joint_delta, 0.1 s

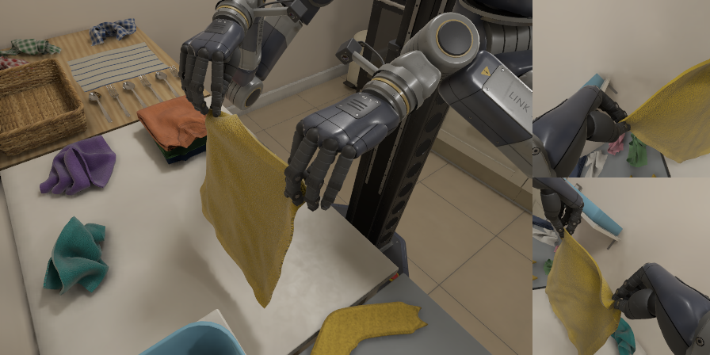R joints 4 45 -30 122 24 -90 13, 473 17 1102, 40 29 -87, 70 51 49, 0, tips 13 42 124, 22 50 126, 1 51 126, -12 47 122, -27 49 109. L joints 68 73 -66 136 35 -84 52, 470 236 1101, 50 7 -87, -87 -1 -50, 0, tips 17 -41 125, 22 -52 126, 6 -52 126, -13 -47 121, -28 -49 109. Torso joints 558. Base. Camera 662 454 1415, -39 -59 -71, -83 56 0

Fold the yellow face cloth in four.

R500499500497500503499500t509544472i495474485m504487493r500500500l500500500 L498499498497497502500500t505456472i496529485m498513492r500499500l500500500 B447505501
